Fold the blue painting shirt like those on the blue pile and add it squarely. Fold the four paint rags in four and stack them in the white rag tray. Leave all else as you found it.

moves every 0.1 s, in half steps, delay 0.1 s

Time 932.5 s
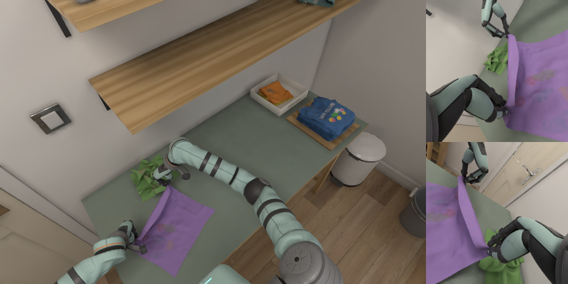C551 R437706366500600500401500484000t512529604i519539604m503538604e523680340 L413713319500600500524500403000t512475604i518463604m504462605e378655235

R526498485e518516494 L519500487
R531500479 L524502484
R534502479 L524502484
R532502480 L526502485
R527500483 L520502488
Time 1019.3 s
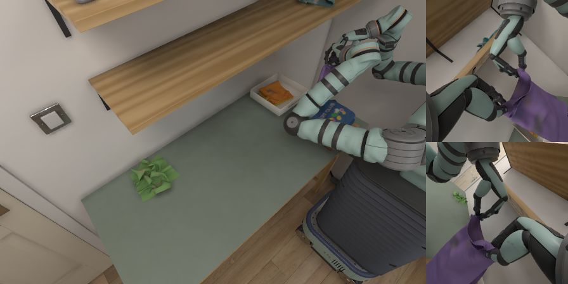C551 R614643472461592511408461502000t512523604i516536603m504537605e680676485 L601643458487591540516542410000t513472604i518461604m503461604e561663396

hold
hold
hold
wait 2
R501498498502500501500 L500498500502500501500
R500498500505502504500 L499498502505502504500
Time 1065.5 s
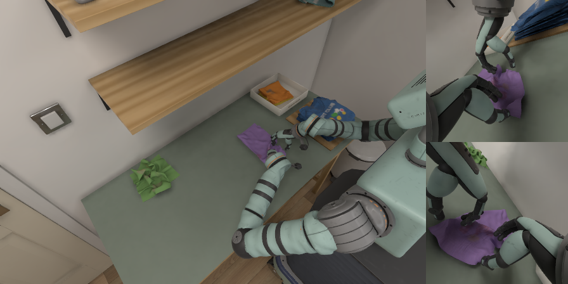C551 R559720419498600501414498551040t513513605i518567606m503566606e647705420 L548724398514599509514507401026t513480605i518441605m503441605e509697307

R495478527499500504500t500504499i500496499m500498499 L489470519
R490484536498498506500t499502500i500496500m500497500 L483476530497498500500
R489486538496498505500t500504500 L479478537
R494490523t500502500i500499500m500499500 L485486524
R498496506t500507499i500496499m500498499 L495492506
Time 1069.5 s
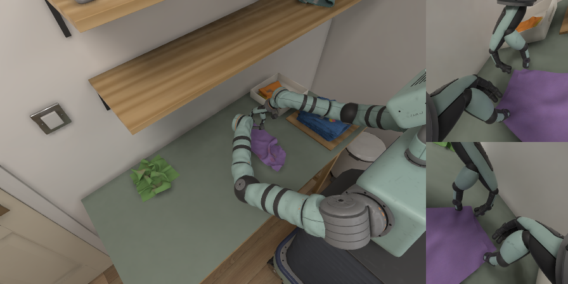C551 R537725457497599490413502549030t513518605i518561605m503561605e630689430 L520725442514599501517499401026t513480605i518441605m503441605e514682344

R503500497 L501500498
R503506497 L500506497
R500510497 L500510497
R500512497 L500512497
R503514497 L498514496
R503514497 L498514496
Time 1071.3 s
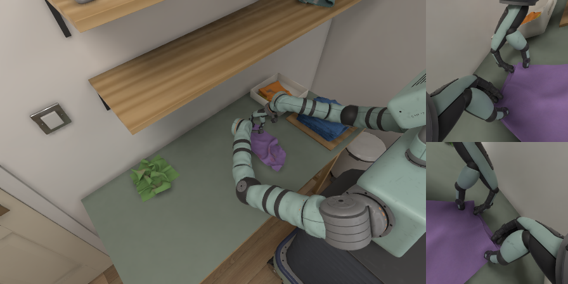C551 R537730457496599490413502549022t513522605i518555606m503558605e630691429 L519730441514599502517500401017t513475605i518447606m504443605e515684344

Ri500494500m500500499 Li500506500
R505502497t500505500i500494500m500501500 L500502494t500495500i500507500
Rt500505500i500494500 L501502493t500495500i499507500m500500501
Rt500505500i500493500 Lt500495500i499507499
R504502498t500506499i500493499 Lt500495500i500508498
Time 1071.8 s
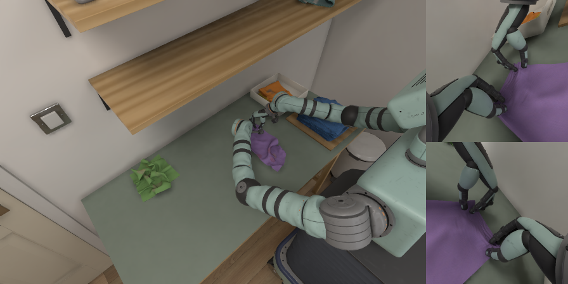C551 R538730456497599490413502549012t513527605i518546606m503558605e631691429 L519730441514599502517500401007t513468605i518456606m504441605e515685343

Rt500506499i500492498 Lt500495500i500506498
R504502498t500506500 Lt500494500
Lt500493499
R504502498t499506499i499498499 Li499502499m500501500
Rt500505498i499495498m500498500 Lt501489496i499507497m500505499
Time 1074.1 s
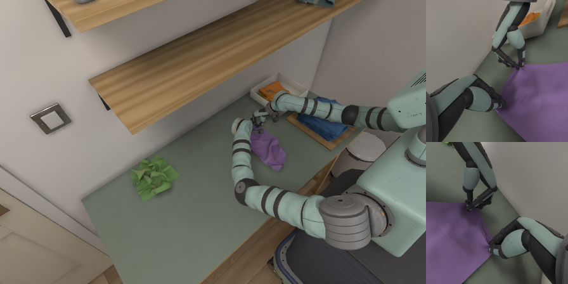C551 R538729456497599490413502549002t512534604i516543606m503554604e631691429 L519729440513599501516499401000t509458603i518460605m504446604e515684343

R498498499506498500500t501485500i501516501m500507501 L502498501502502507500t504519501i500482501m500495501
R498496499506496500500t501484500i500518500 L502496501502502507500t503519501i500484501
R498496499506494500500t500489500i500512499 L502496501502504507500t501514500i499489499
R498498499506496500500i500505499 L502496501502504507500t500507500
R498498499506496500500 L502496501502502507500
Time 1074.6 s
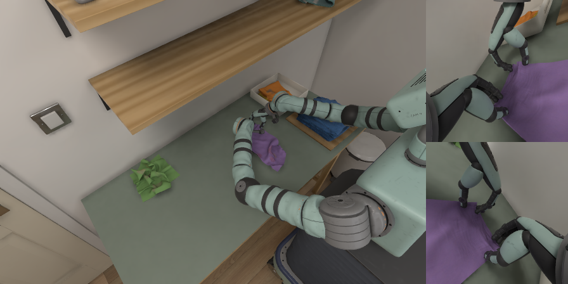C551 R538729457498600495411500546030t513518604i518561606m503561605e631691429 L519729441507600502513501401023t513478604i518443605m504442605e515684343

R498496499506496500500 L502498501502502507500i500499500
hold
R501496498503500500500 L501496498500500503500
hold
R501498498
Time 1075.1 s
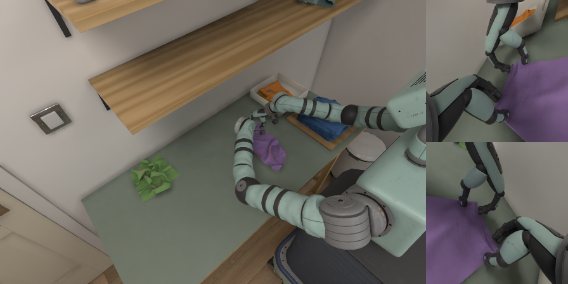C551 R537729457498600499410499544031t513517604i518561605m503561605e630691429 L519729442503600503512503401026t513480604i517441605m504442605e515684344

hold
L501498498
R503500497 L501502496
R504506495502500501500 L502506494500500503500
R504508493504500501500 L504508493
R504506493 L504506493
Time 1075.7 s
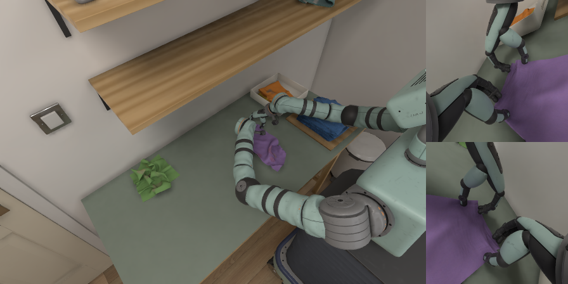C551 R537730457498600500410498544031t513517604i518561605m503561605e631692429 L519730441502600503512503401026t513480604i517441605m504442605e515685343

L502504494
hold
Lt501503501
Rt502497501 Lt501504501
R501502498
Rt502500501i500497500m500497500 Lt501500501i500502501m500503500
Rt501503501i500495500m500495500 Lt501497500i500504500m500505500
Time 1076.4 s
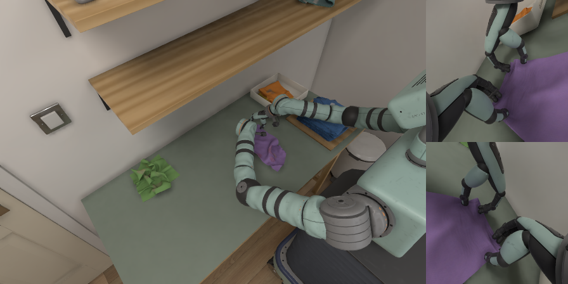C551 R538731456498600501410498544028t512520604i518561605m503561605e631692428 L520731441502600503512503401023t512478604i517441605m504442605e515685343

Ri500495500m500495500 L500504497i500505500
R503504497t501504500i500495500m500495500 L500504497t501496500i500507500m500505500
Rt501505500i500495500m500495500 L500504497m500505500
R503504500t502505500i500495500m500495500 L500504497i500507500m500505500
R503504500i500494500m500494500 Lt501496500i500508499m500505500
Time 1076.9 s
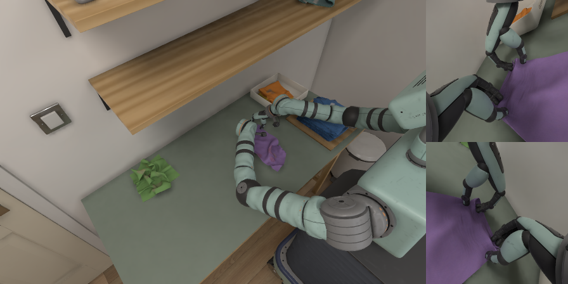C551 R538730456498600501410498544017t511523605i518553605m503553606e632692428 L520730440502600503512503401014t512475604i518447606m504450605e515685342

Rt501506500i500494500m500494500 L501504496t500495500m500505500
R501504498t501506500i500494500m500494500 Lt500495500i500503499m500505500
R503504497t501502500i500494500m500494500 Lt500495500m499506500
Ri500494499m500494499 L500504497t501494500m499506500
R503506500i500493498m500494499 Lt501497500m500507499
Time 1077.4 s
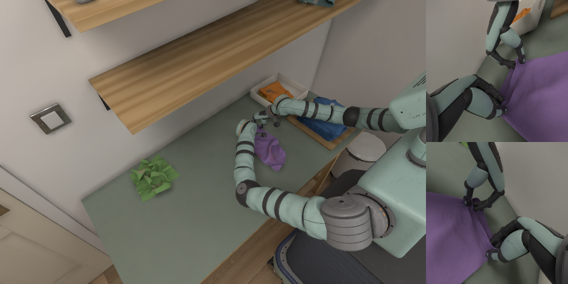C551 R539730455498600501410498544007t511525605i518545606m503545606e632692428 L520730440502600503512503401005t512471605i518451606m503456607e515685342

Ri500493498m500494499 Lt501494498i500504499m501504498
Ri500495499m500495500 Lt501486495i500509497m501506496
Lt502480492i499513495m501508495
Rt502507498i499498499m500499499 Lt502480492i499512496m500509496
Rt502516496i499493497m500496498 Li499511496
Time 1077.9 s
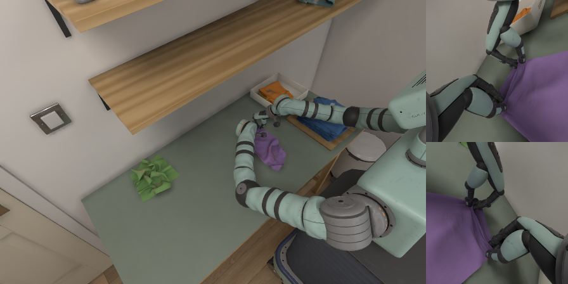C551 R539730456498600501410498544003t511525605i518541605m503539606e632692428 L520731440502600503512503401000t513468604i517455605m503457606e515685342

Rt503522493i498488495m501494497
Rt503523492i498488494m501493496 Lt502481492m502508496
Rt503523492m501492496 Li499511495
hold
R504504498
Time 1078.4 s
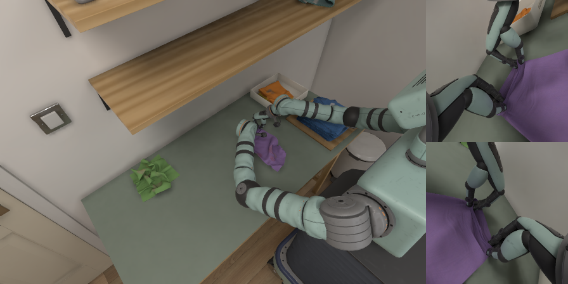C551 R539730455498600501410498544000t512528605i520540605m503540606e632692428 L520731440502600504512503401000t514467604i518455605m504458606e515685342

R503500500t503521493i497489495 L500500497t501483493i499510496
R503494500t503520493 L500494497t501484494i499509496m500507496
R501486498t503519494m501493496 L501486498
R503478497i501489495 L501478498502500501500t501485494
R504474498500498503500t503518494 L503472497i500508496
R505470497500498506500m502494497 L502470494503498500500m500507497
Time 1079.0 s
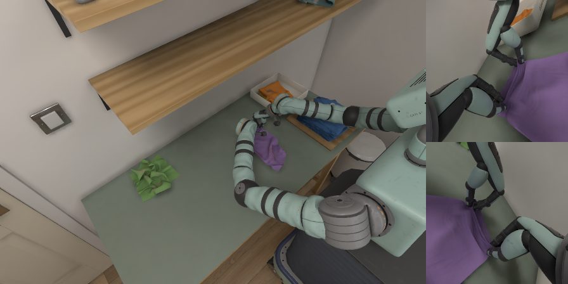C551 R539728455498600501410497544000t511528605i515541605m502539606e633692429 L520728440501600504512504401000t513467604i517455605m504458606e514685341

R505470497500498506500 L503470497504496501500t501486495i499508497
R503472497500498506500 L503472497504496501500
R503474497499498504500t502517494 L504474498503498500500
R504476495499498504500 L505476497503498500500
R505480497500498503500 L504480495
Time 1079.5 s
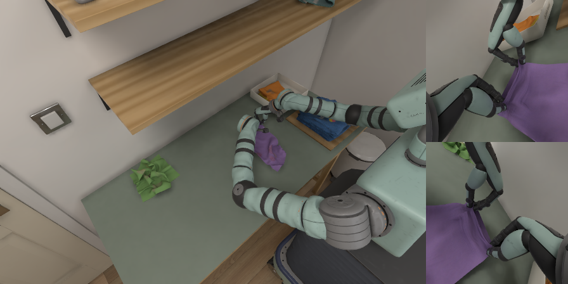C551 R539721455493600501410493543000t512528605i515541605m503540606e635691431 L520721440501600507515507401000t513467604i517455605m503458606e512683340

R503486497 L503486497501500498500
R501492498
L501496498
Ri501490496
hold
R503496497502500501500
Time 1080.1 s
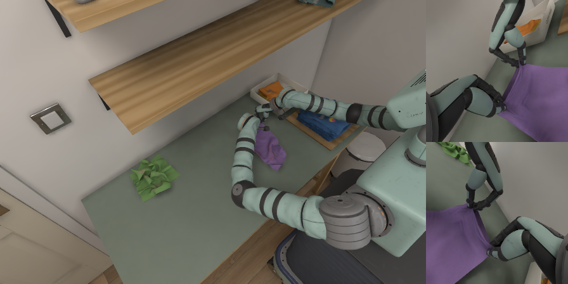C551 R540718455492600501410492542000t512528605i514541605m503539606e636691431 L520718439501600508515508401000t513467604i517455605m503458606e512683340

R504490495 L503492497502500501500
R505484494502500501500 L505484494503500503500
R506476492503500503500 L505474491503500503500
R508468491505500504500 L506468490503500503500
R507464488505500504500 L509464489505500504500
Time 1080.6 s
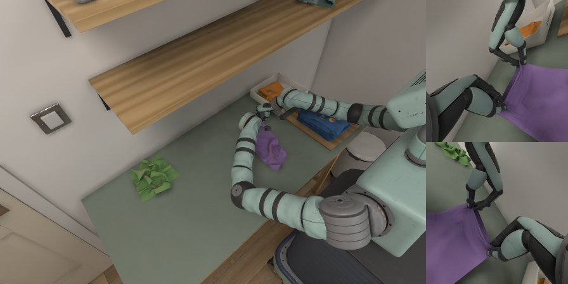C551 R541715454490599503410490542000t511528605i514540605m503539606e637691432 L521715439500600510515510402000t513467604i517455605m503458606e510682339

R509460486505502504500 L510460488505502504500
R510458488505502504500 L509458486505502504500
R510460488505500504500 L509460486505500504500
R510462488505500504500 L510462488505500504500
R512460486505500504500 L510460488506502505500
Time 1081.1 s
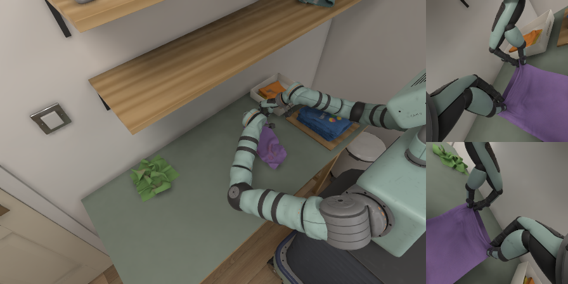C551 R543705451486599507411484542000t511528605i514540605m503539606e639690433 L523705436496599514514515402000t513467604i517455605m503458606e508680337

R510460485505502504500 L510460488506502505500
R510460485506502505500 L512460486506500502500
R512460486506500505500 L510460485506500502500
R512460486505500504500 L511462483506500505500
R513462485506500502500 L513462485506500505500
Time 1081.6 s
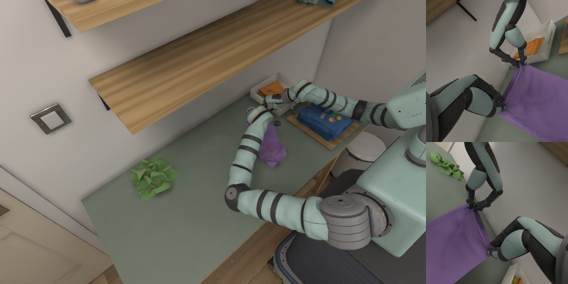C551 R545694448482598512412478542000t511528605i514540605m503539606e641689435 L526694433492598520513521403000t513467604i517455605m503458606e505678335

R513462482507500504500 L513460485505500504500
R511462483506500505500 L511460483505500504500
R513462485506500505500 L511462483506500505500
R513460485506500505500 L513462485506500505500
R510460485505500504500 L512460486505500504500
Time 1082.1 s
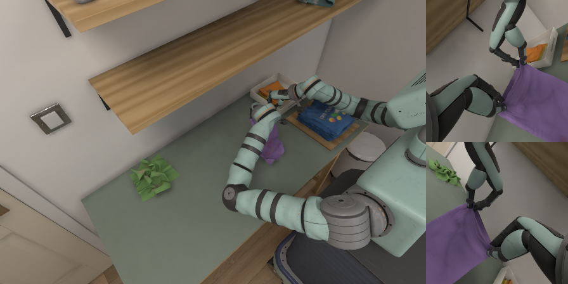C551 R549684444477596518413472540000t511528605i514540605m503539606e641687436 L529684429487596526512527404000t513467604i517455605m503458606e504675335

R509460486505500504500 L509460486505500504500
R509460489507500504500 L507460488506500505500
R509460489507500504500 L509460489506500505500
R509460489505500504500 L509460489505500504500
R507458488505498504500 L508458491505500504500
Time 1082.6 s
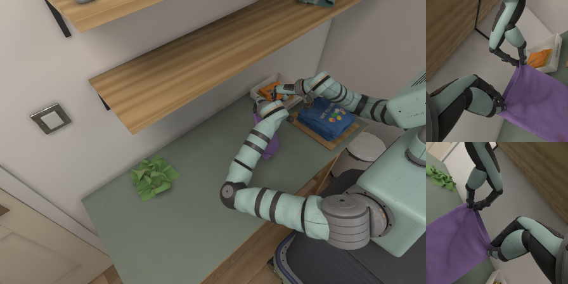C551 R551674441474594524414466539000t511528605i514540605m503539606e640684438 L531674426483594530510532406000t513467604i517455605m503458606e502671336

R508458491506500505500 L508458491506500505500
R506462492506500505500 L508462491506500505500
R505466494505500504500 L506466492505500504500
R505472494503500503500 L502472494503500503500
R504478495 L501480496
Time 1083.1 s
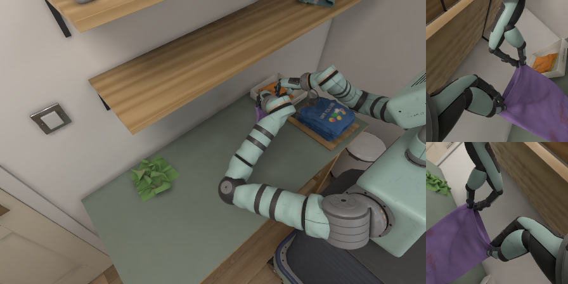C551 R552664440470591528416461537000t511528605i514540605m503539606e638680439 L533664424480592535509537408000t513467604i517455605m503458606e501667337

R501488496502500501500 L503488497503500500500
hold
hold
hold
hold
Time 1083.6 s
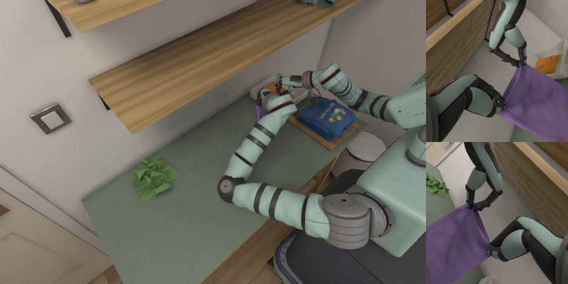C551 R552662439469591529416460537000t511528605i514540605m503539606e638679440 L533662424480591536509538408000t513467604i517455605m503458606e501666337

hold
hold
hold
hold
hold
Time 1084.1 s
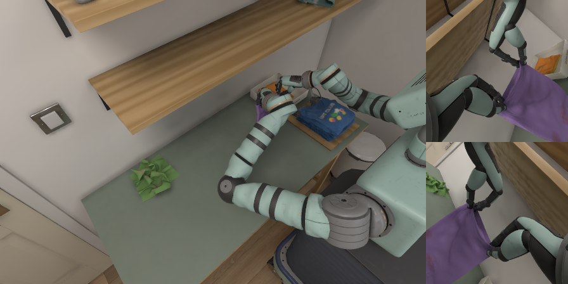C551 R552662439469591529416460537000t511528605i514540605m503539606e638679440 L533662424480591536509538408000t513467604i517455605m503458606e501666337

hold
hold
hold
hold
hold
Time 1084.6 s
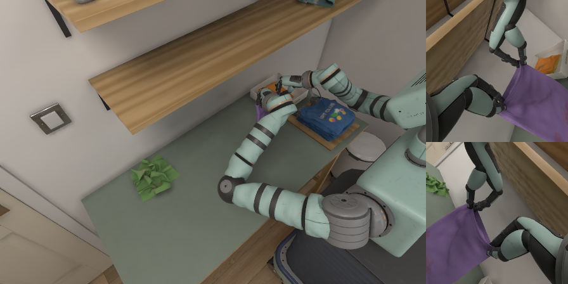C551 R552662439469591529416460537000t511528605i514540605m503539606e638679440 L533662424480591536509538408000t513467604i517455605m503458606e501666337

hold
hold
hold
hold
hold
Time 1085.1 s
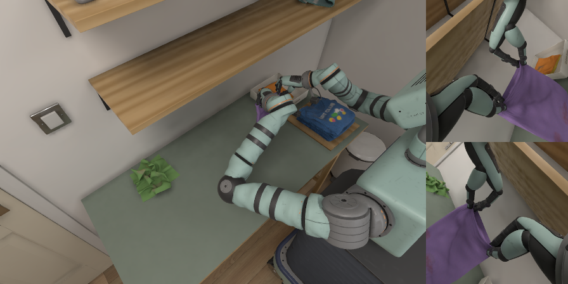C551 R552662439469591529416460537000t511528605i514540605m503539606e638679440 L533662424480591536509538408000t513467604i517455605m503458606e501666337

hold
hold
R540482450494500495500e502484510 L540484450493500496500e491476498
R565474416489500491500e500470516 L564474415490500494500
R516486477498500499500 L515486479498500499500
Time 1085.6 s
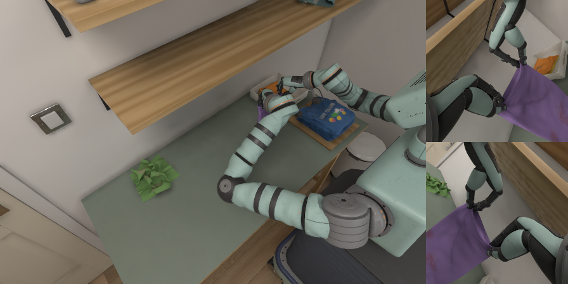C551 R557661433471592526415463538000t511528605i514540605m503539606e638676441 L538661418482592533510535407000t513467604i517455605m503458606e499662337

R462502549507500504500 L462504552505500504500
R490502512500500500500 L490502512500500500500
R538490451494500495500 L538490448494500495500
R512492486500500500500 L513492485500500500500
R466502547508500506500 L466502547508500506500
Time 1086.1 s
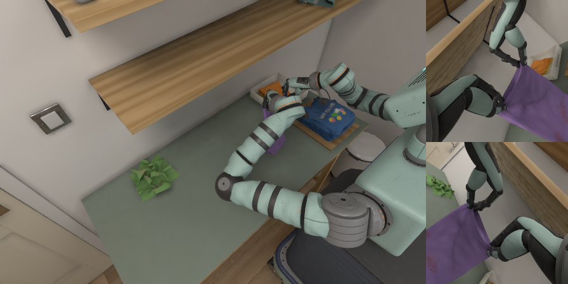C551 R559660430472593525415464538000t511528605i514540605m503539606e637677441 L540660415482593533510535407000t513467604i517455605m503458606e500662337

R494500508502500501500e493514489 L492500509500500500500
R542490444494500495500 L540490443491500495500
R533488457497500497500 L532490456496500499500
R499494504504500501500 L497496503503500503500
R486500520 L487500518e506522502
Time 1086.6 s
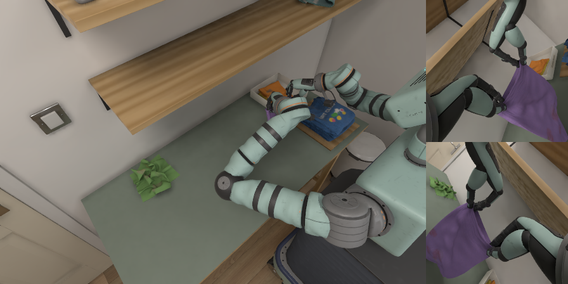C551 R560659429472592526415463538000t511528605i514540605m503539606e636678440 L540659414482593532510534407000t513467604i517455605m503458606e500662337

L491502511502500501500
hold
hold
hold
hold
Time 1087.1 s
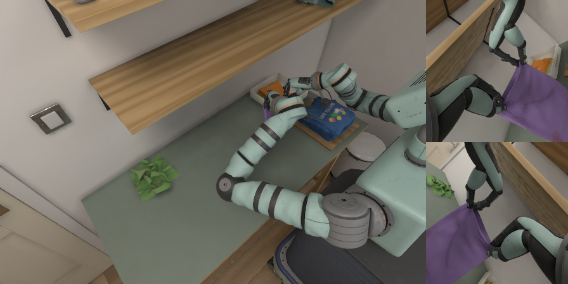C551 R558660432472592526415463537000t511528605i514540605m503539606e636678440 L539660417481592533510536407000t513467604i517455605m503458606e500664337

L503496497
R501498496 L503496497
hold
R503496497
hold
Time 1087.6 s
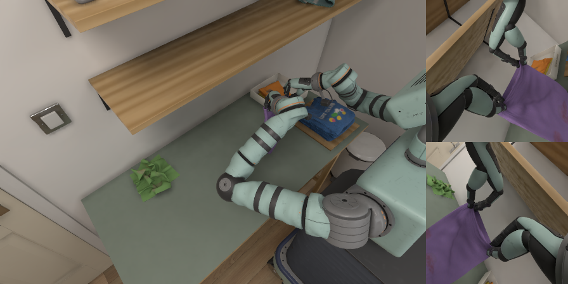C551 R558660431472592526415463537000t511528605i514540605m503539606e636678440 L539660416481592533510536407000t513467604i517455605m503458606e500664337

hold
hold
hold
hold
hold
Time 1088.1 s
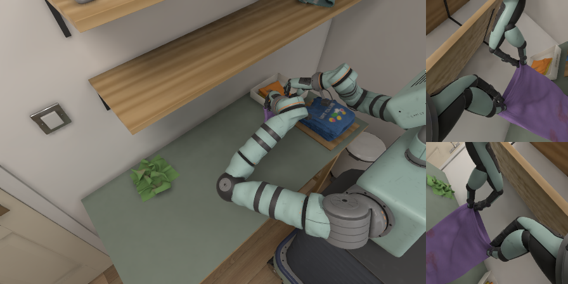C551 R558660431472592526415463537000t511528605i514540605m503539606e636678440 L539660416481592533509536407000t513467604i517455605m503458606e500664337

hold
hold
hold
hold
hold
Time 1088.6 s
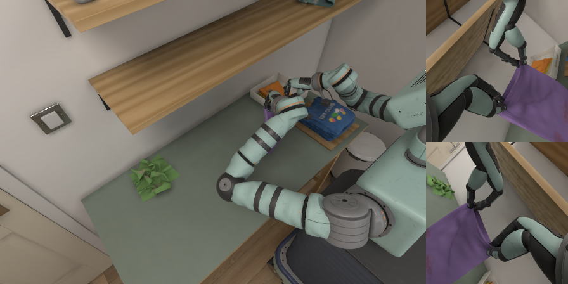C551 R558660431472592526415463537000t511528605i514540605m503539606e636678440 L539660416481592533509536407000t513467604i517455605m503458606e500664337

hold
hold
hold
hold
hold
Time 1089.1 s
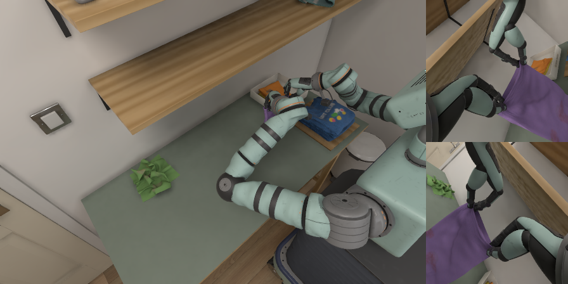C551 R558660431472592526415463537000t511528605i514540605m503539606e636678440 L539660416481592533509536407000t513467604i517455605m503458606e500664337

hold
hold
hold
hold
hold
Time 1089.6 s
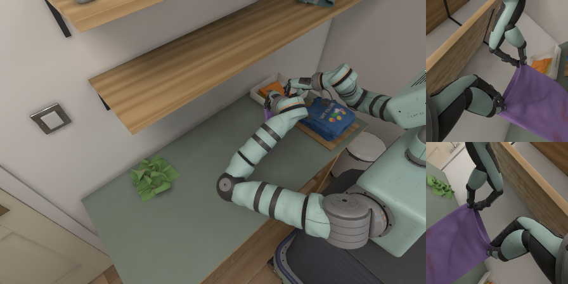C551 R558660431472592526415463537000t511528605i514540605m503539606e636678440 L539660416481592533509536407000t513467604i517455605m503458606e500664337

hold
hold
R499494502503500503500 L499494502502500501500
R495494506505500504500 L495494506505500504500
R490494512508500506500 L490492512508500506500
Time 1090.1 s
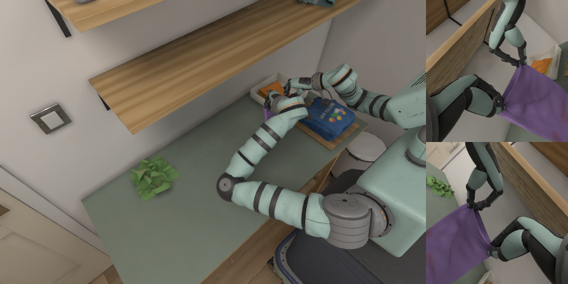C551 R558659432471591528415462537000t511528605i514540605m503539606e636679440 L538659417480592534509536407000t513467604i517455605m503458606e501664337

R486492517511500509500 L486492517512500507500
R484490523512500510500 L482492521514500509500
R481490526514500512500 L479492525514500512500
R480492527517500511500 L480492527515500513500
R478492529517500511500 L478492529515500510500
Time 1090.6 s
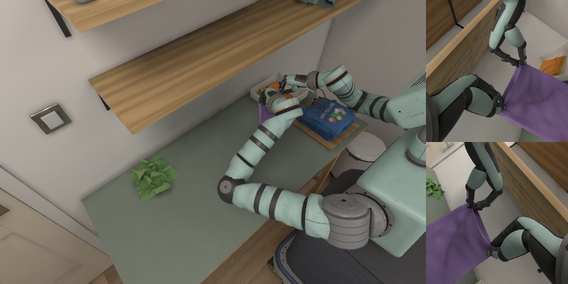C551 R553658438463585537419451532000t511528605i514540605m503539606e638681439 L533658423473586544505547412000t513467604i517455605m503458606e501667337

R478494529514500512500 L477494530515500510500
R477496530512500510500 L477496530515500510500
R476496532509500508500 L476496532511500509500
R475494533508500506500 L475494533508500506500
R473494535506500505500 L473494535507500504500
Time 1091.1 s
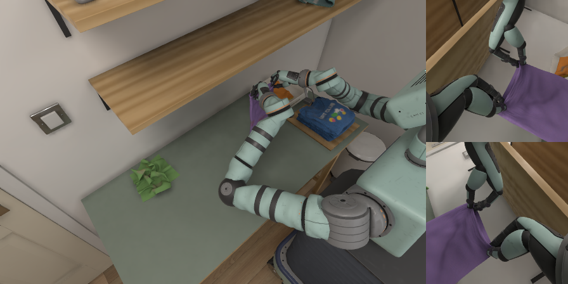C551 R545657448456577546424441526000t511528605i514540605m503539606e639681439 L526657433465577553501557418000t513467604i517455605m503458606e502669337

R472496537506500505500 L472496537507500504500
R471496538506500505500 L471496538506500505500
R472496539506500505500 L471496538506500505500
R475496536506500505500 L473496535506500505500
R476494532506500505500 L476496532505500504500
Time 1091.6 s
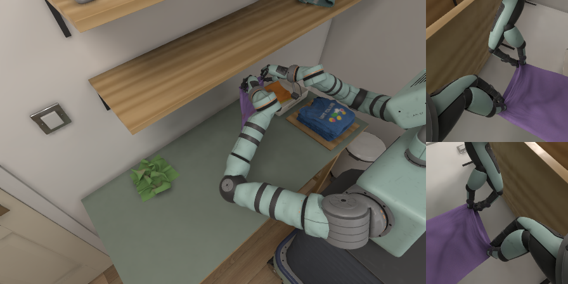C551 R536657459453573550426436523000t512528605i514540605m503539606e637678440 L517657444462573557498561421000t513467604i517455605m503458606e503668339

R481496526505500504500 L479496525504500501500
R487498518503500503500 L486496517504500501500
R495496506
L500496500
hold
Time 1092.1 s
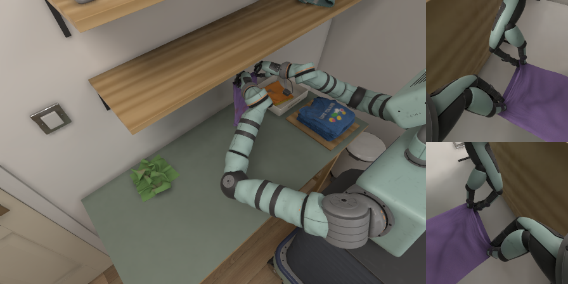C551 R532656464451570552428434521000t512528605i514540605m503539606e635677440 L512656449461571559497563423000t513467604i517455605m503458606e504667341

hold
hold
hold
R500498500 L501498498
hold
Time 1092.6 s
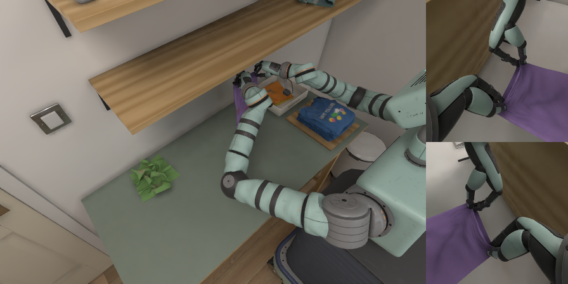C551 R532656464451570552428434521000t512528605i514540605m503539606e635677440 L512656449461571559497563423000t513467604i517455605m503458606e504667341

hold
R501496498 L501496498
hold
hold
hold
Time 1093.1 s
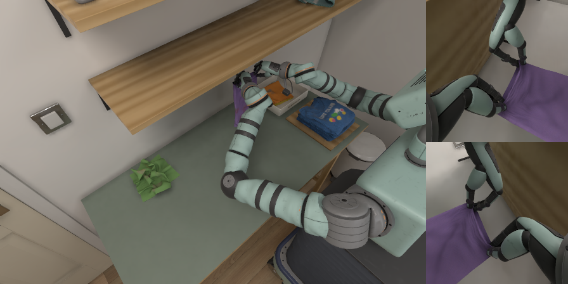C551 R532656464451570552428434521000t512528605i514540605m503539606e635677440 L512656449461571559497563423000t513467604i517455605m503458606e504667341

hold
hold
hold
B500497500
B501489500
